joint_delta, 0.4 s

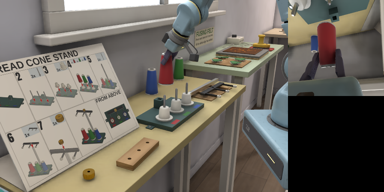R joints 33 16 -1 133 11 1 -11, 431 -241 192, 42 -27 -86, 55 84 0, 41. Torso joints 503. Camera 504 806 420, 0 -95 -32, -100 0 -1

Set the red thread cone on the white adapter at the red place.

R270473327527517510549495
